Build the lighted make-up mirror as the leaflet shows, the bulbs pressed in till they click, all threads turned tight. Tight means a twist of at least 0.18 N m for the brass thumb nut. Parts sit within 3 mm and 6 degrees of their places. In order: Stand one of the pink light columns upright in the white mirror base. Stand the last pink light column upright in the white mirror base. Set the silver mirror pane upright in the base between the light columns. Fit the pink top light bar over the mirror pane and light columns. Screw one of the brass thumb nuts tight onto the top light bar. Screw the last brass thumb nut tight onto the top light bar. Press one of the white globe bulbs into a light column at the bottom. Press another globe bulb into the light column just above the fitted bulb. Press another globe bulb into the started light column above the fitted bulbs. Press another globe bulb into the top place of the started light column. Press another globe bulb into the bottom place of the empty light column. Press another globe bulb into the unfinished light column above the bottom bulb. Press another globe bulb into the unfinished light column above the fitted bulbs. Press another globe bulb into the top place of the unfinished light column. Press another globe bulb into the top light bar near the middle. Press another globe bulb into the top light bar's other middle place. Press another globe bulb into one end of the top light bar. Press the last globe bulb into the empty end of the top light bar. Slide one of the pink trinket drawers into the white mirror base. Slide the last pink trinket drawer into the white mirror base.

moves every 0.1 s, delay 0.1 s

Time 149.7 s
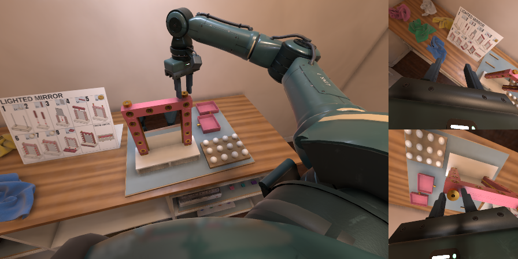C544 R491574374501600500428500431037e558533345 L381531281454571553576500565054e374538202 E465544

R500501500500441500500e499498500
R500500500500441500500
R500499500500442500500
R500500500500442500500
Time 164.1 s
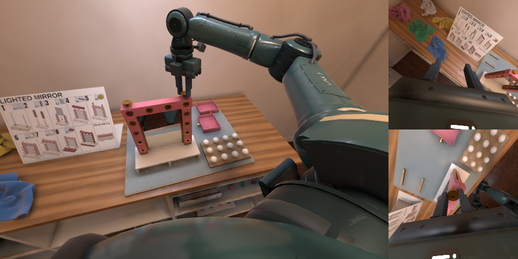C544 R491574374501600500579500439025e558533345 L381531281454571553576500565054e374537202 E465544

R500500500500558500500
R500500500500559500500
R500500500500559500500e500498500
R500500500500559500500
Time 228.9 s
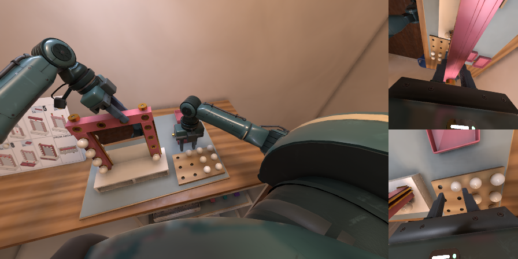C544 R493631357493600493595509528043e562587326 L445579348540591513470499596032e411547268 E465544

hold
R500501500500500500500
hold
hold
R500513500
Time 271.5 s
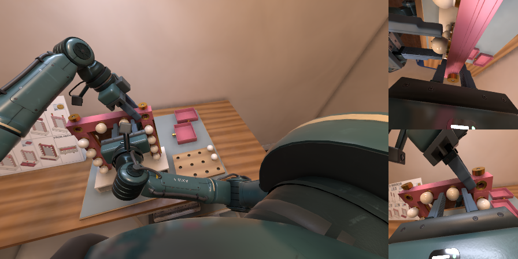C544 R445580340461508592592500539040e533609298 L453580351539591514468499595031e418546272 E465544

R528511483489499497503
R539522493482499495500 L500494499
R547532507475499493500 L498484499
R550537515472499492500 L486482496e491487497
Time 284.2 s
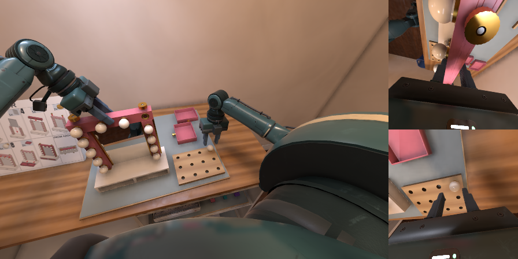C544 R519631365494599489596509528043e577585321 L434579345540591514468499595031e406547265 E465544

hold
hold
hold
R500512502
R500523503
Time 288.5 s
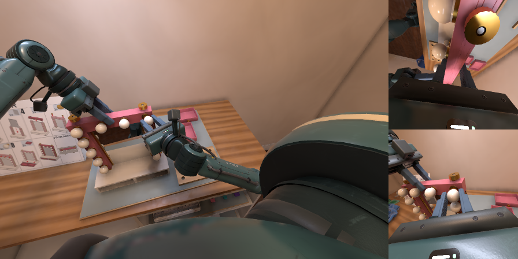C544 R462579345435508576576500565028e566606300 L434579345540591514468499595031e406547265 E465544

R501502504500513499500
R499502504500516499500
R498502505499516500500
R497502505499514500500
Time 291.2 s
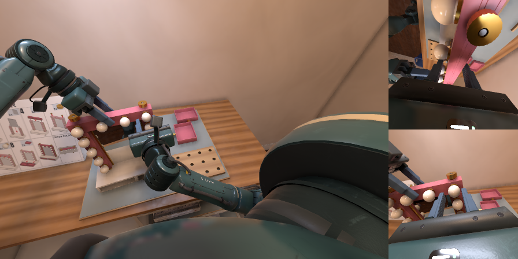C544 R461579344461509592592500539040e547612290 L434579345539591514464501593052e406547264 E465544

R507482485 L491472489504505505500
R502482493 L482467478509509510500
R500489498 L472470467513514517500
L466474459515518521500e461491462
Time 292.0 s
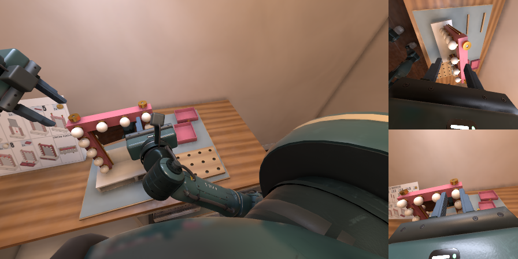C544 R464571337461509592592500539030e544613288 L415556322508594533506467594054e385539242 E465544

L464475457507519527500
L463474456505518528500
L464474457503517528500
L465474457501516528500e491488450
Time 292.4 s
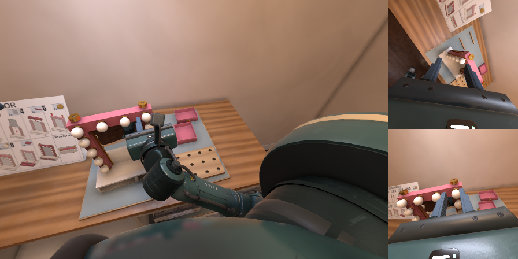C544 R464571337461509592592500539030e544613288 L399545303481587545546468583054e376534222 E465544

R500500500 L468476460500514527500
L472479466499512524500
L478485475498509518500
L486490483499505512500
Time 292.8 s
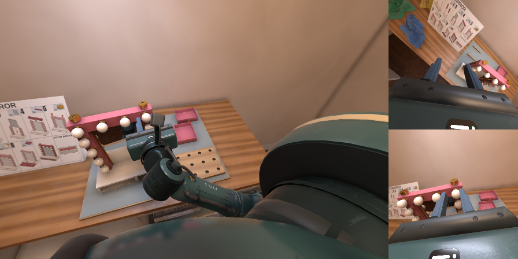C544 R464571337461509592592500539030e544613288 L385534286459575552572491569054e374531201 E465544

L493495492499502506500
hold
hold
hold
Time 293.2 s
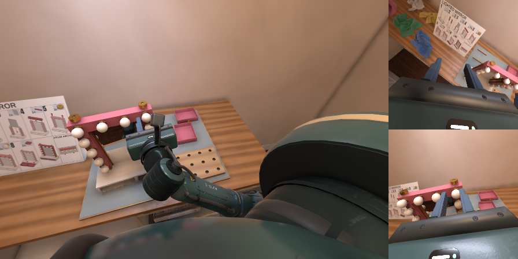C544 R464571337461509592592500539030e544613288 L381531281453571553576501565054e374531196 E465544

hold
L500500500
R500500499
R500499499
R500499499
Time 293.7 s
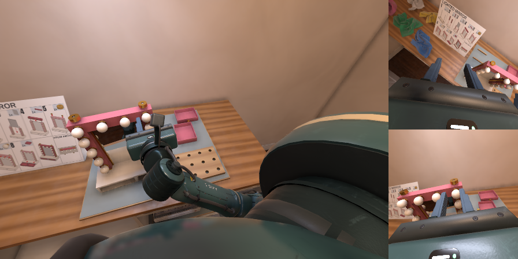C544 R464571337461509592592500539030e544613288 L381531281454571553575501566054e374531196 E465544

hold
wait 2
B499499505
B498496515
B496492526
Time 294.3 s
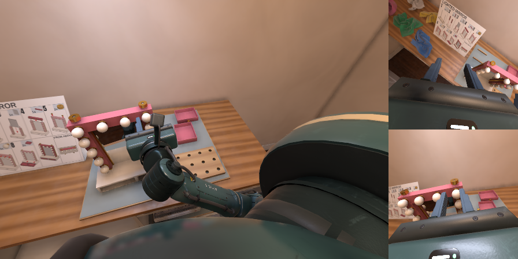C544 R464571337461509592592500539030e544613288 L381531281454571553575501566054e374531196 E465544

B495489536
B494486546
B493484554
B491482561
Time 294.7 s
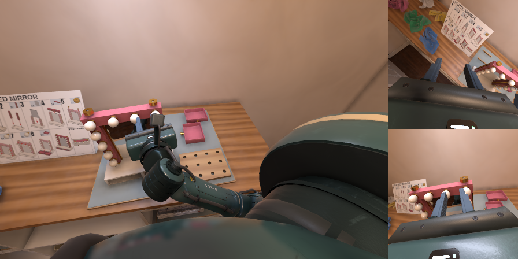C544 R464571337461509592592500539030e544613288 L381531281454571553575501566054e374531196 E465544

B490479568
B490478573
B491477575
B490476578
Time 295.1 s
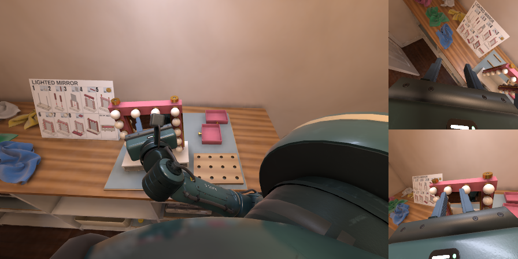C544 R464571337461509592592500539030e544613288 L381531281454571553575501566054e374531196 E465544

B490476579
B490477577
B490478574
B491478571
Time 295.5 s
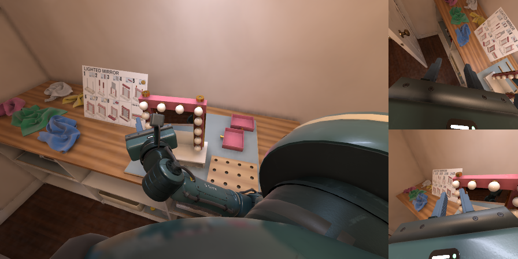C544 R464571337461509592592500539030e544613288 L381531281454571553575500566054e374531196 E465544

B492480566
B492482559
B493485551
B494488542
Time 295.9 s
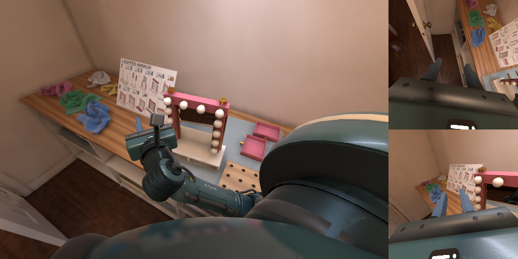C544 R464571337461509592592500539030e544613288 L381531281454571553575501566054e374531196 E465544

B495490533
B497493522
B498497512
hold
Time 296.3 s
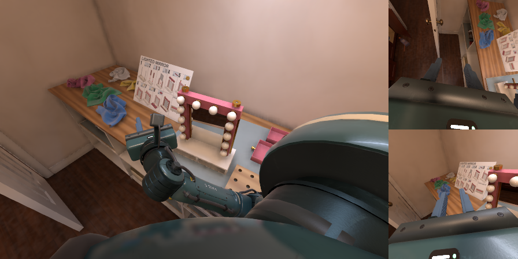C544 R464571337461509592592500539030e544613288 L381531281454571553575500566054e375531195 E465544

hold
hold
hold
hold
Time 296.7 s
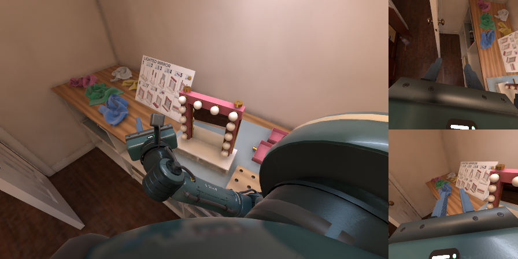C544 R464571337461509592592500539030e544613288 L381531281454571553575501566054e374531196 E465544

hold
R508496508
R518491517
R528485527
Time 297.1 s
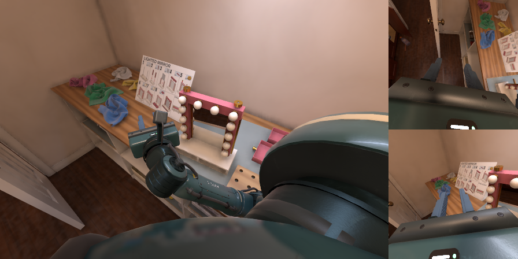C544 R467570339461509592592500539030e545613289 L381531281454571553575501566054e374531196 E465544

R535480534
R540477539
R543477543
R544477543e540478523
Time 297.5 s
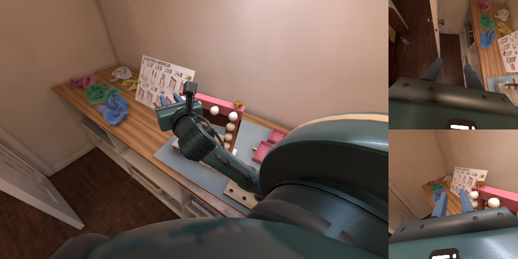C544 R482561355461509591592500540030e557608299 L381531281454571553575501566054e374531196 E465544

R545477541e541476518
R545477540e542474513
R546477540e541472508
R547478540e538473503
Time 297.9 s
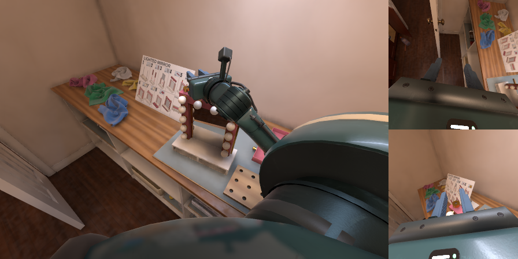C544 R502551374461509591592500540030e575597308 L381531281454571553575500566054e374531196 E465544

R548478539e534474501
R549478538e529476499
R549480538498501501500e523478500
R551483537495503502500e518479502
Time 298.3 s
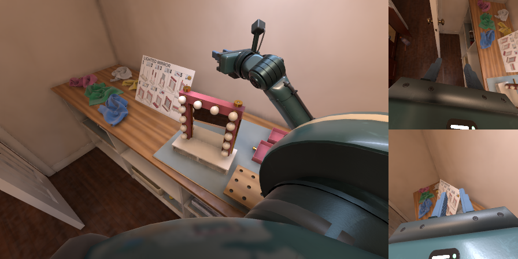C544 R520542389461510591592500540030e591586309 L381531281454571553575501566054e374531196 E465544

R553487536492505504500e514479504
R555493533487507507500e510479507
R556499530482511509500e507478511
R548508522478516511500
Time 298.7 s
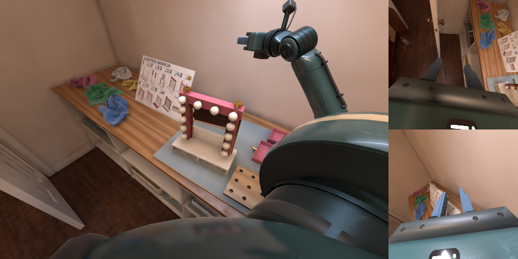C544 R547537407467522592594513530030e597576311 L381531281454571553575501566054e374531196 E465544

R538515513475520513500
R530520506474523513500
R525523501475524512500
R521526497476525512500
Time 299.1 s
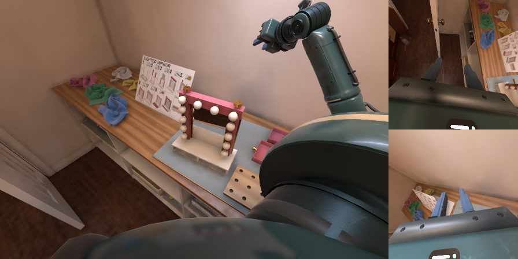C544 R563544412488551585593536492030e599565316 L381531281454571553575501566054e374531196 E465544

R518529494478527511500
R515534491479528509500
R513537488480529508500
R511541485482531506500e496488508
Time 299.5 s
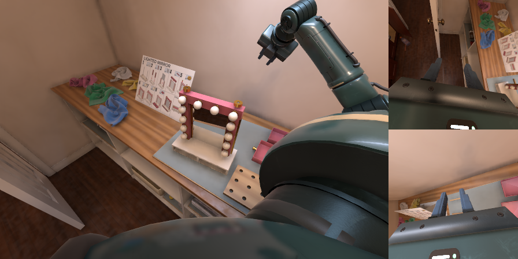C544 R570557409510576564574538444030e601554319 L381531281454571553575501566054e374531196 E465544

R509545482483532504500e488506511
R505549480484533503500
R502552477485533501500e483518511
R499557474487532498500e488511508
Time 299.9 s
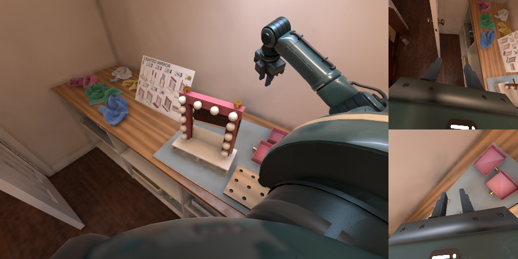C544 R574577401529590533534523409030e597555323 L381531281454571553575501566054e374531196 E465544

R497559473489532496500e489509507
R494559472491530494500e487513506
R492559472492527492500e484516507
R491560471492526491500e481519507
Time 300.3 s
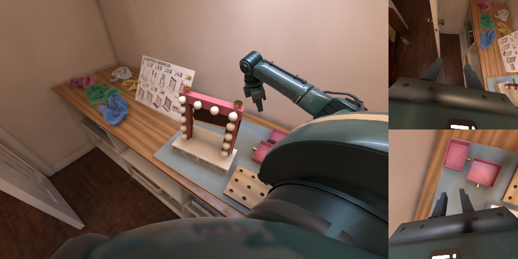C544 R572603388545589502490507401030e591560326 L381531281454571553575501566054e374531196 E465544

R490558472493525492500e479520507
R490553474494524492500e477521505
R492546477494521493500e476522504
R493536482495516495500
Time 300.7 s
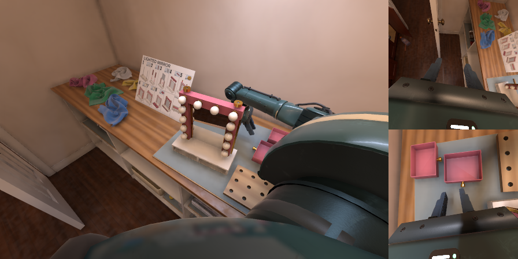C544 R568627377552582475455501411030e582569329 L381531281454571553575501566054e374531196 E465544

R495524488497510496500
R498511495499505498500
R500503499
hold
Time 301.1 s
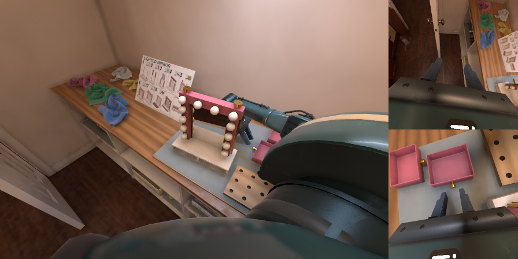C544 R567636372552578465443501418030e576575329 L381531281454571553575501566054e374531196 E465544

hold
hold
R503505498
R507511495
R510515493
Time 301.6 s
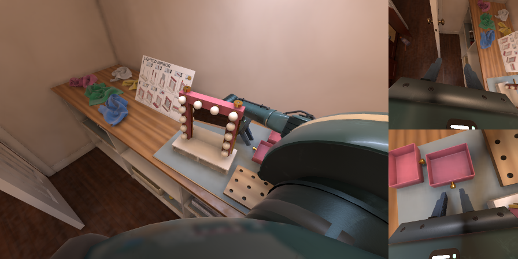C544 R568638372552578465444500417030e576575329 L381531281454571553575501566054e374531196 E465544

R510517493501499501500
R508515494
R506510496500500500470
R504505498
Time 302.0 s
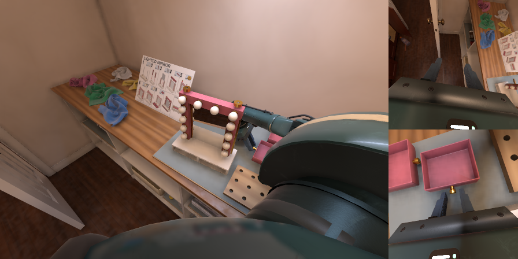C544 R572644369552579466444501417029e579577326 L381531281454571553575501566054e374531196 E465544

hold
hold
R500498500
R500488500
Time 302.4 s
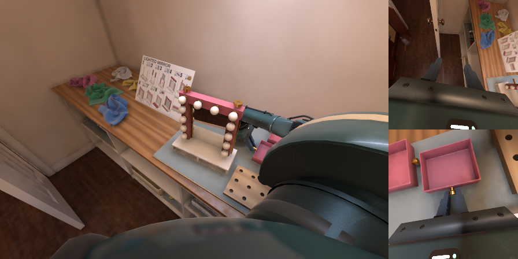C544 R572645369552578466444501417014e579577326 L381531281454571553575501566054e374531196 E465544

R501476499
R506463494e522478499
R511454488500500500500e531463498
R517449479e537453493
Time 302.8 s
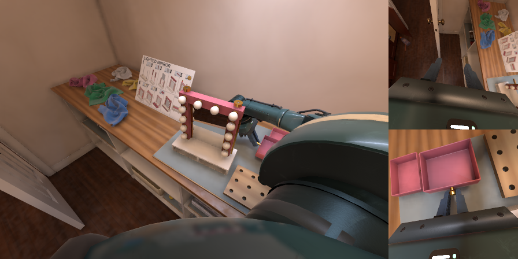C544 R574633367552579466444501417014e585571326 L381531281454571553575501566054e374531196 E465544

R520448472e538450487
R519452472
R514458476
R510469482
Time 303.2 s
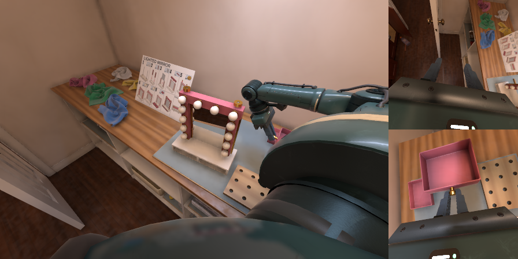C544 R582611356551579467444501417014e600551321 L381531281454571553575501566054e374531196 E465544

R506480489
R503489495
hold
hold
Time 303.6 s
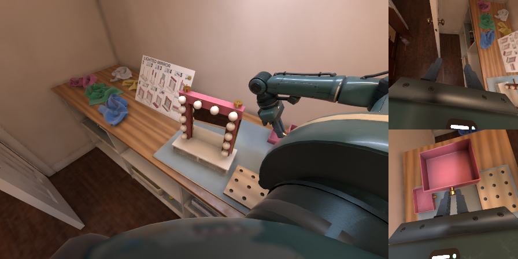C544 R584604352551579466444501417014e605540317 L381531281454571553575501566054e374531196 E465544

hold
B499502499
B497506495
B494513491
B491520487
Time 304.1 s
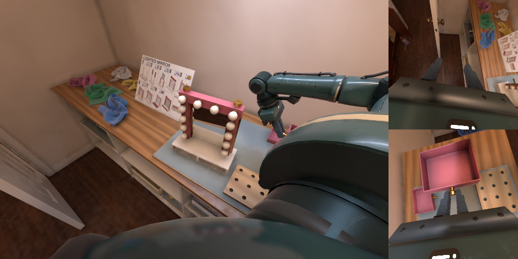C544 R584604352551579466444500417014e604540317 L381531281454571553575501566054e374531196 E465544

B489526483
B487529479
B486532477
B486533477
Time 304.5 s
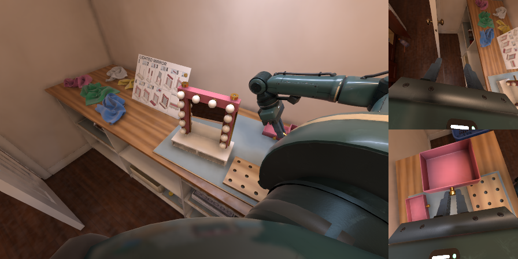C544 R584604352551579466444501417014e605540317 L381531281454571553575501566054e374531196 E465544

B486534478
B486532478
B487528480
B489524483
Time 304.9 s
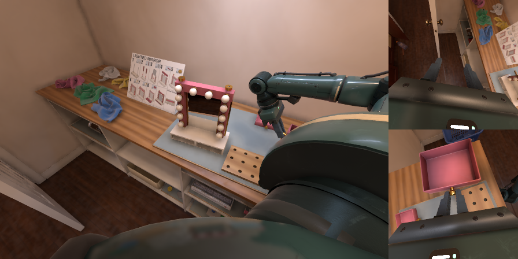C544 R584604352551579466444501417014e605540318 L381531281454571553575500566054e374531196 E465544

B492519487
B495512491
B498505496
hold
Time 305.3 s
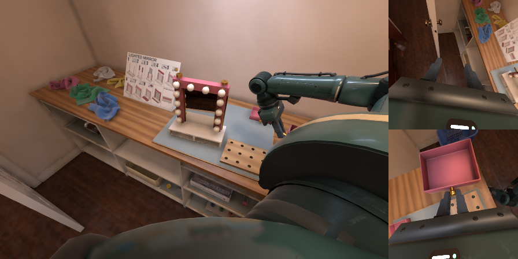C544 R584603352551579466444501417014e605540318 L381531281454571553575500566054e374531196 E465544

hold
hold
hold
hold
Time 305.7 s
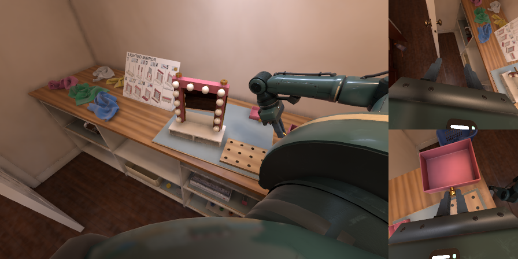C544 R584604352551579466444501417014e605540317 L381531281454571553575501566054e374531196 E465544

hold
R489502495499494503500
R477504490499486507500
R464506486498478511500
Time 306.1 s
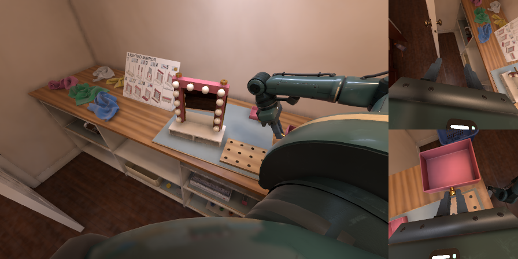C544 R581604351551580469450498414014e604540317 L381531281454571553575501566054e374531196 E465544

R454508484498473514500
R447509486498469514500
R443508489498467513500
R440509494499466511500
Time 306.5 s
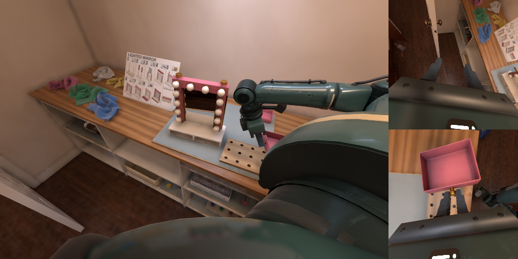C544 R560608345543589487492489401014e603543319 L381531281454571553575501566054e374531196 E465544

R438511498500466509500
R436512501501467508500e464535521
R436513504502468506500e460521524
R435514506503468505500e455517523
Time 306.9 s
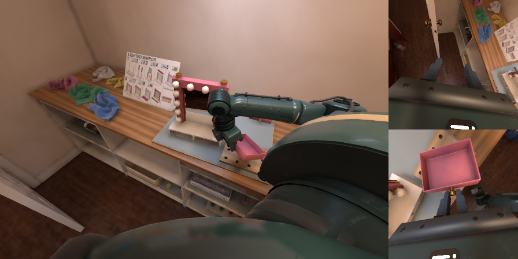C544 R532613344532594507543492410014e591561326 L381531281454571553575501566054e374531196 E465544

R436516508503470503500e453519519
R437518509504472502500
R437520510505474501500
R438521511505475500500
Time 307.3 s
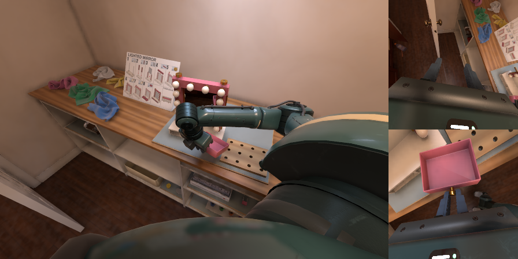C544 R504620347522595524579498438014e570569335 L381531281454571553575501566054e374531196 E465544

R440522511505477499500
R444524512505479499500
R452525513504482499500
R472524516503488500500
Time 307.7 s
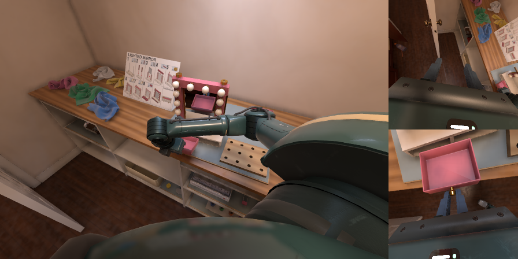C544 R478630352513592537595499468014e548575336 L381531281454571553575501566054e374531196 E465544

R492521516502495500500
R502514511
R502506504500500500500
hold
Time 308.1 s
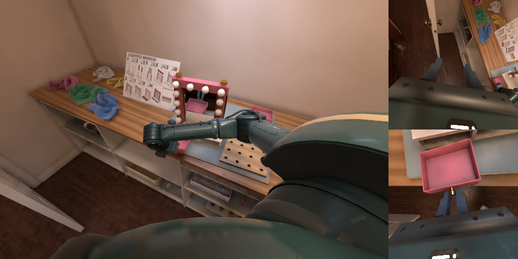C544 R473637357510591540597499476014e542577335 L381531281454571553575501566054e374531196 E465544

hold
hold
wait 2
R503499504501500501500
R505500508
